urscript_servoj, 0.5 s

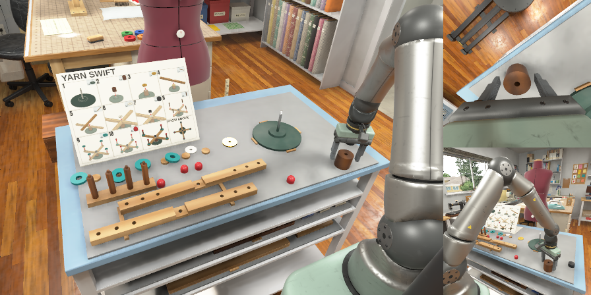R joints 23 32 -14 113 12 36 -15, 428 -263 47, 0 0 -100, 50 87 0, 74. Torso joints 507. Base. Camera -119 496 714, 70 -36 -62, -42 -91 5
servoj([0.4026, 0.5567, -0.2364, 1.9799, 0.2115, 0.6284, -0.2552])
rq_move(83)
set_torso([0.507])
set_base([0.000, 0.000, 0.0000])

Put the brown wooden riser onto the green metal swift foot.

servoj([0.3983, 0.5637, -0.2356, 1.9776, 0.2135, 0.6248, -0.2478])
rq_move(156)
